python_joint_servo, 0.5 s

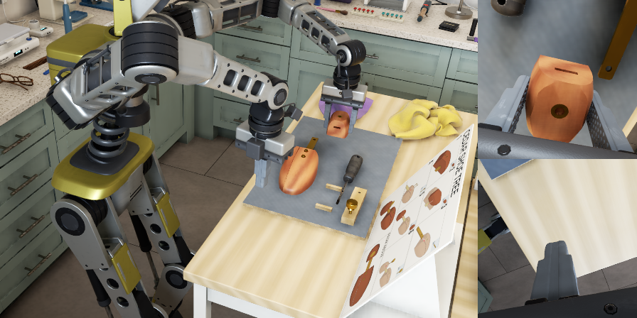R joints 132 22 -133 110 -56 59 -13, 398 -100 160, 0 0 -100, 97 -23 0, 0. L joints 102 57 -114 90 -83 77 -59, 476 336 84, 0 0 -100, -100 -2 0, 56. Torso joints 435. Base. Camera 684 -1082 876, -27 79 -55, 94 35 4
right.servo_j([2.301, 0.382, -2.314, 1.912, -0.986, 1.031, -0.234])
right.gripper.move(0.000)
left.servo_j([1.779, 0.994, -1.984, 1.563, -1.448, 1.338, -1.025])
left.gripper.move(0.056)
torso.move(0.435)
base.move(0.000, 0.000, 0.000)

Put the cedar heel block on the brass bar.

right.servo_j([2.301, 0.382, -2.314, 1.913, -0.986, 1.031, -0.233])
left.servo_j([1.775, 0.990, -1.998, 1.587, -1.485, 1.336, -0.993])
left.gripper.move(0.051)
